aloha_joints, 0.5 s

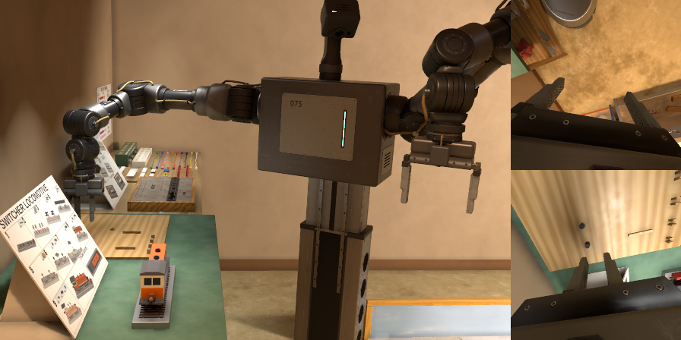R joints 100 88 -116 93 -74 0 62, 340 -647 113, 0 1 -100, -54 84 1, 29. L joints -30 140 30 120 -58 30 155, 439 366 349, 0 0 -100, 0 100 0, 110. Torso joints 803. Base. Camera 1477 489 605, -88 -44 -21, -45 89 4
[-0.516, 2.442, 0.527, 2.100, -1.008, 0.525, 2.712, 1.00, 1.749, 1.528, -2.026, 1.616, -1.296, 0.003, 1.081, 0.26, 0.803, 0.000, 0.000, 0.000]

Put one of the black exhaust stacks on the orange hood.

[-0.516, 2.442, 0.527, 2.100, -1.009, 0.525, 2.711, 1.00, 1.611, 1.460, -2.084, 1.480, -1.100, 0.045, 1.026, 0.26, 0.803, 0.000, 0.000, 0.000]
